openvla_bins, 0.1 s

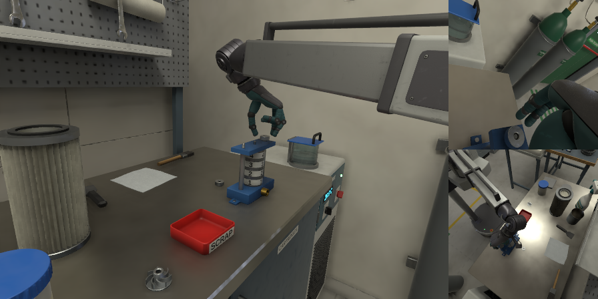R 119 -53 763, -4 97 25, 98 -1 19, 40, tips 15 20 122, 24 76 123, 6 75 123, -8 32 79, -18 32 70. Base. Camera 319, 4 -96 -26

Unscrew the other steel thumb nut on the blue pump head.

128 130 129 128 128 128 97 128 130 128 128 125 128 128 126 128 128 128 128 128 128 128 128 128 128
